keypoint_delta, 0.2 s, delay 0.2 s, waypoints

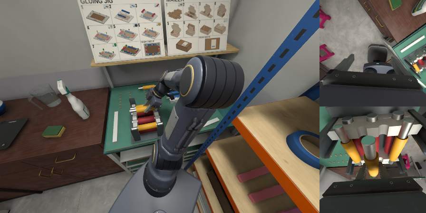R -82 482 405, -57 82 -11, 22 3 -98, 33. L -490 247 56, 0 100 0, 53 0 85, 110. Base. Head -58 49. Camera 638, 0 75 66, 100 0 0

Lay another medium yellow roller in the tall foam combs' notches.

R502528468503499486498498508 L500500500500500500500500500 B500500501 E501499
